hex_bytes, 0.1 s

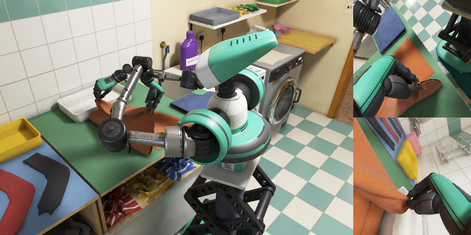R -411 781 1364, -49 86 16, -70 -27 -66, 0, tips 16 43 125, 22 56 127, 5 50 126, -13 47 122, -28 49 110. L -108 676 1095, -27 94 -22, -66 -34 -67, 0, tips 16 -38 125, 22 -51 126, 4 -50 127, -13 -47 122, -28 -49 110. Base. Camera 1791, 0 55 83, 100 0 0

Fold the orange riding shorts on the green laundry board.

80682C808800800800FFF80080080080080080080080080080080080080080080080182981C800800800FFF8008008008008008008008008008008008008008008007F77D87FF
